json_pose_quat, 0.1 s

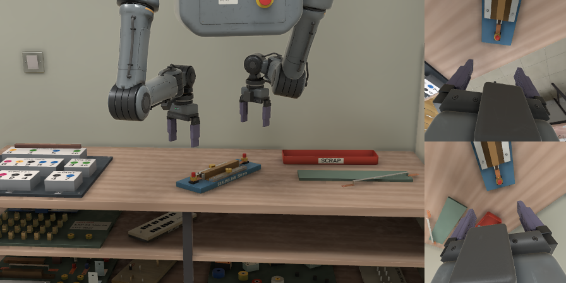R 465 -169 180, 0 0 -100, 81 59 0, 94. L 256 118 180, 0 0 -100, -81 -59 0, 94. Base. Camera -1679 354 713, 95 -16 -27, -17 -99 -1
{"right": {"position": [0.465, -0.169, 0.180], "rotation": [0.001, 0.454, 0.891, 0.000], "gripper": 0.094}, "left": {"position": [0.256, 0.118, 0.180], "rotation": [0.001, -0.891, 0.454, 0.001], "gripper": 0.094}, "base": [0.000, 0.000, 0.000]}

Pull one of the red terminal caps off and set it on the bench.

{"right": {"rotation": [0.001, 0.454, 0.891, 0.001]}, "left": {"position": [0.256, 0.119, 0.180]}, "base": [0.007, -0.013, 0.040]}
